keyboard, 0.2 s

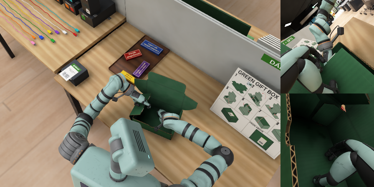R 104 1341 644, 0 100 0, -25 0 97, 49, tips 12 9 105, 17 72 105, 4 69 105. L 7 1230 667, 31 94 -15, -84 35 41, 30, tips 13 -11 91, 13 -70 92, 5 -36 63. Base. Camera 1356, -1 85 52, 100 1 0

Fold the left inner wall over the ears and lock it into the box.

L> a33 r5 w16 x1
